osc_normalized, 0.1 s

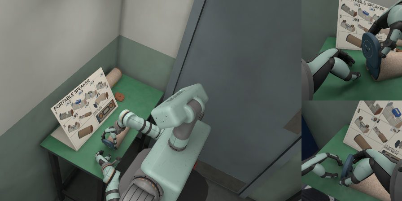R 349 -101 97, -25 36 -90, 96 -2 -28, 63, tips 14 0 104, 18 78 105, 3 74 105. L 343 -68 31, 16 -81 -56, -98 -20 0, 30, tips 12 -18 104, 17 -60 105, 3 -61 106. Base. Camera -41 552 1263, 22 -66 -72, -86 -48 18

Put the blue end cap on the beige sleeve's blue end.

[-0.002, 0.003, -0.086, 0.004, 0.004, 0.000, -0.20, 0.000, 0.000, 0.000, 0.000, 0.000, 0.000, 0.000, 0.000, 0.000, 0.000, 0.000, 0.000, 0.000, 0.000, 0.000, 0.26, 0.000, 0.000, 0.000, 0.000, 0.000, 0.000, 0.000, 0.000, 0.000, 0.000, 0.000, 0.000]
